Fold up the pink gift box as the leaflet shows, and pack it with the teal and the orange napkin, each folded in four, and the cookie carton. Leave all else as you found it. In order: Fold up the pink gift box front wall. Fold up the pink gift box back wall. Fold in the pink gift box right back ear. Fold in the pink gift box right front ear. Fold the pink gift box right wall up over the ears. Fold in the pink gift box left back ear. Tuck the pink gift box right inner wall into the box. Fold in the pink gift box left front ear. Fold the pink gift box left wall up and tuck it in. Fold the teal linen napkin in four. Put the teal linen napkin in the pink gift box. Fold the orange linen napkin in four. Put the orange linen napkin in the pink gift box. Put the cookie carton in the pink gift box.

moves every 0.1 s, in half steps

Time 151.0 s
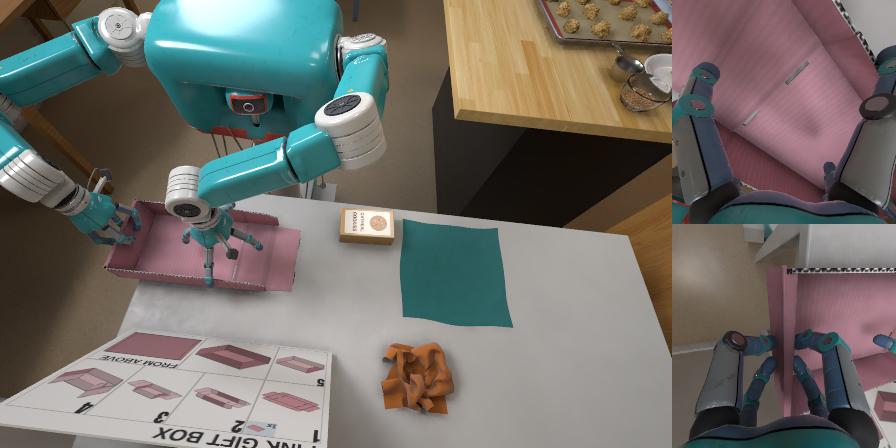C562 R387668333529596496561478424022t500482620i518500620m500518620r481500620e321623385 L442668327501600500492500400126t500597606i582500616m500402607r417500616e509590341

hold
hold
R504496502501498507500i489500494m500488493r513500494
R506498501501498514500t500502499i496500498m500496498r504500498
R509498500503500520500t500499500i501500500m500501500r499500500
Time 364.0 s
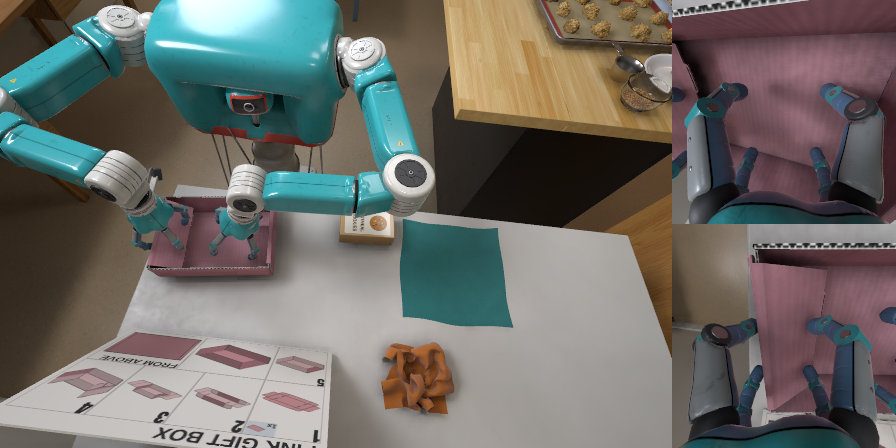C562 R410666332498600500573501432071t500458623i541500623m500543624r458500623e346614363 L446672333467594499564523573100t500557623i557500623m500443623r443500623e536622338

R500514500499500506500m500499499
R498512499499500506500t500503500i497500500m500496499r503500500
R496510498t500504499i494500499m500494499r506500499
R496508500t500509499i486500498m500487498r514500498
R494506499t500515497i477500494m500479495r521500495
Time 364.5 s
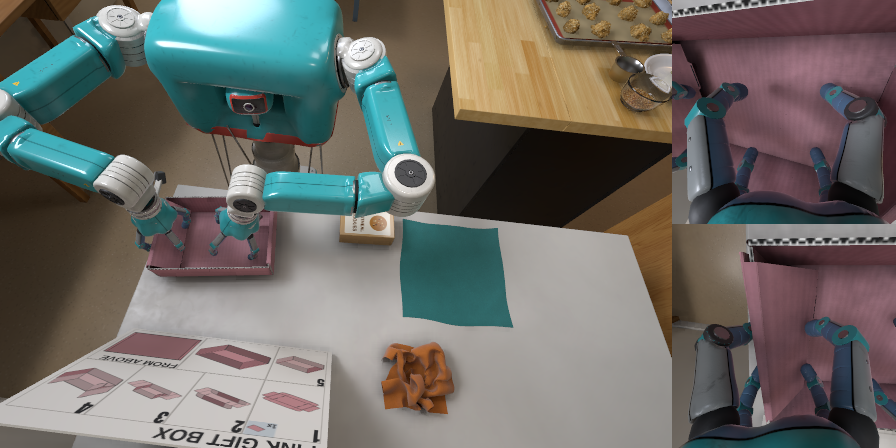C562 R409669332495600500573503432059t500464623i536500623m500536622r464500622e347615362 L446672333467594499564523573100t500557623i557500623m500443623r443500623e536622338

R494504499t500516496i476500493m500477494r523500494
R496504500501500498500t500515495i480500494m500482494r522500493
R497502501t500516496m500487497r522500493 Lt500500501
R499502502499500497500t500514496i492499499m499492499r520499493
R500502500499500497500t500511497i495499500m499495500r517499494
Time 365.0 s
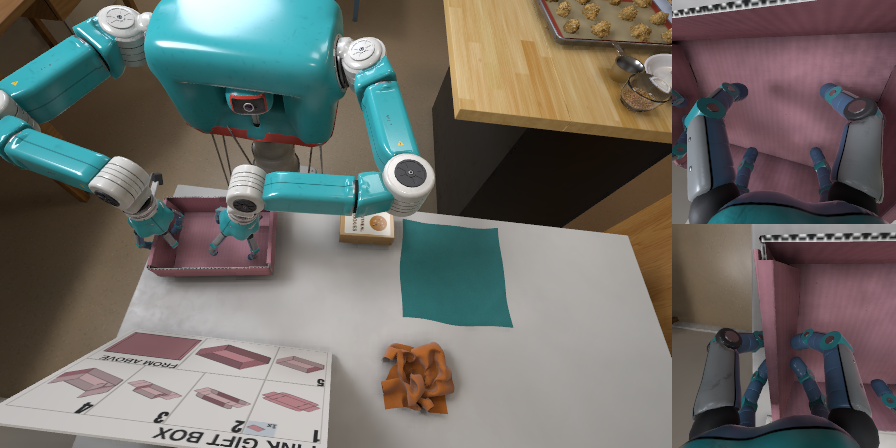C562 R408670332496600499573503432030t500475621i519500619m500519619r476500621e345616363 L446672333467594499565523573100t500557623i557500623m500443623r443500623e536622338

R497506501t500511496i494499499m499494499r517499493
R496508500501500498500i494498498m498494498r517498493 Lt500501500
R496510500i494498498m498494498r517498493
R494512499501500498500i493498498m498494498r517498493
Rt500509496i489500495m500490495r516500493
